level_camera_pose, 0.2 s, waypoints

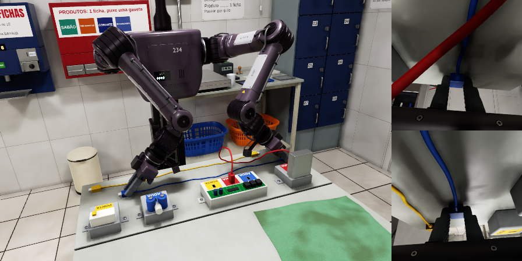R -242 502 727, -64 74 -20, 30 0 -95, 21. L 311 501 905, 64 75 20, -30 0 95, 21. Base. Camera 520, -2 39 92, 100 5 0
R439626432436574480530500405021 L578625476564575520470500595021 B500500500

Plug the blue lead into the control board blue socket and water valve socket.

R439621432444581483530500405000 L576620476556581518470500595000 B500501500
